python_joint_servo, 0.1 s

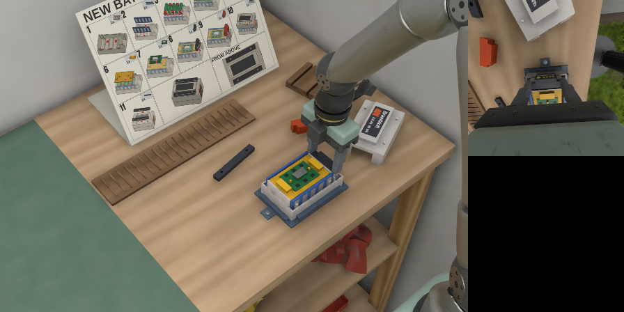R joints 32 30 20 120 -18 33 -89, 462 -110 62, 0 0 -100, -100 -1 0, 59. Torso joints 525. Base. Camera -104 582 1065, 51 -41 -75, -63 -78 0
arm.servo_j([0.556, 0.525, 0.357, 2.088, -0.321, 0.583, -1.551])
arm.gripper.move(0.059)
torso.move(0.525)
base.move(0.000, 0.000, 0.000)

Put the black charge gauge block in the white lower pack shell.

arm.servo_j([0.556, 0.526, 0.358, 2.087, -0.320, 0.585, -1.551])
arm.gripper.move(0.055)
